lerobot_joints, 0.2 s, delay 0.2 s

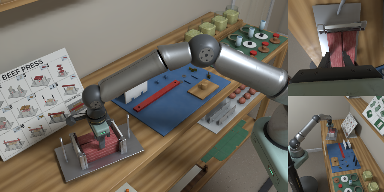R joints 13 58 18 61 -23 62 -14, 720 -65 90, 3 -9 -100, 37 -92 9, 41. Torso joints 582. Base. Camera 624 676 892, -7 -77 -63, -99 10 -1
{"j1.pos": 13.0, "j2.pos": 58.0, "j3.pos": 18.5, "j4.pos": 61.3, "j5.pos": -23.3, "j6.pos": 61.8, "j7.pos": -14.1, "grip.pos": 37, "t1.pos": 582.3, "forward.pos": 0.0, "left.pos": 0.0, "turn_left.pos": 0.0}

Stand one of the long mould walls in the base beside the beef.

{"j1.pos": 21.3, "j2.pos": 52.5, "j3.pos": 22.1, "j4.pos": 68.0, "j5.pos": -23.8, "j6.pos": 60.5, "j7.pos": -21.5, "grip.pos": 31, "t1.pos": 582.9, "forward.pos": -0.1, "left.pos": 0.0, "turn_left.pos": 0.0}
